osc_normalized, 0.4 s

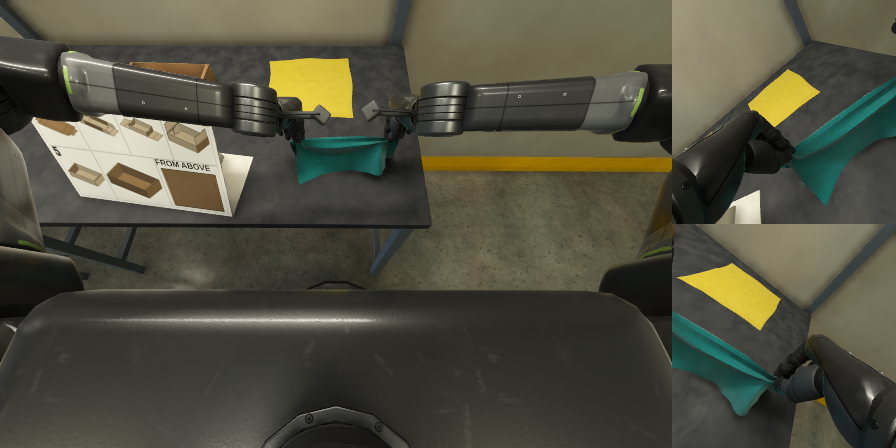R 481 -129 123, 10 6 -99, 99 2 11, 0, tips 14 39 124, 21 51 126, 6 51 125, -13 47 121, -28 49 110. L 486 91 110, 8 -6 -99, -99 8 -9, 0, tips 14 -43 124, 22 -50 126, 3 -51 127, -12 -47 122, -28 -49 109. Base. Head 0 66. Camera 60 0 573, 39 0 -92, 0 -100 0

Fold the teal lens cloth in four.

[-0.016, 0.014, -0.124, -0.011, 0.058, -0.020, 1.00, 0.000, 0.000, 0.000, 0.000, 0.000, 0.000, 0.000, 0.000, 0.000, 0.000, 0.000, 0.000, 0.000, 0.000, 0.000, 0.003, -0.001, 0.009, -0.003, -0.006, -0.003, 1.00, 0.000, 0.000, 0.000, 0.000, 0.000, 0.000, 0.000, 0.000, 0.000, 0.000, 0.000, 0.000, 0.000, 0.000, 0.000, 0.000, 0.000, 0.000, 0.000, 0.000]
